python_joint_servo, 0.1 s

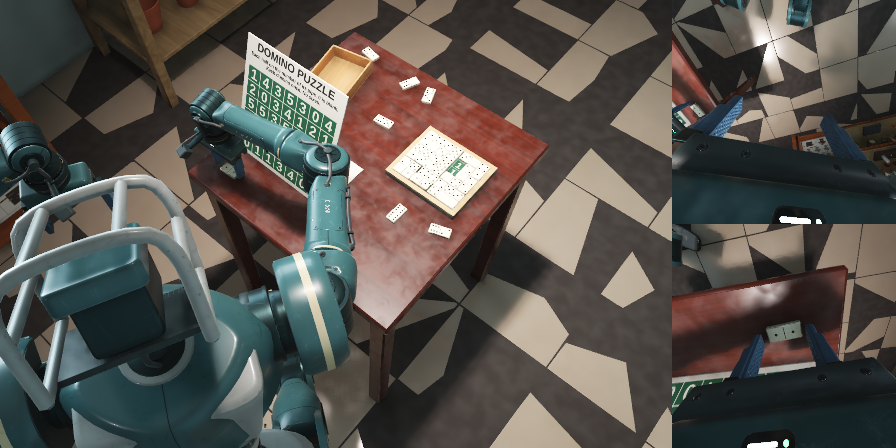R joints 75 21 -79 62 -106 89 -84, 582 -147 745, 1 -1 -100, 83 56 0, 58. L joints 91 35 -65 110 -80 113 -103, 395 131 960, 0 0 -100, 0 100 0, 110. Torso joints 261. Base. Camera -295 -178 1879, 49 -12 -86, -31 -95 -4
right.servo_j([1.316, 0.366, -1.376, 1.084, -1.844, 1.548, -1.472])
right.gripper.move(0.058)
left.servo_j([1.580, 0.618, -1.140, 1.921, -1.405, 1.976, -1.802])
left.gripper.move(0.110)
torso.move(0.261)
base.move(0.000, 0.000, 0.000)

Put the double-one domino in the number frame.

right.servo_j([1.304, 0.362, -1.381, 1.075, -1.850, 1.533, -1.475])
right.gripper.move(0.040)
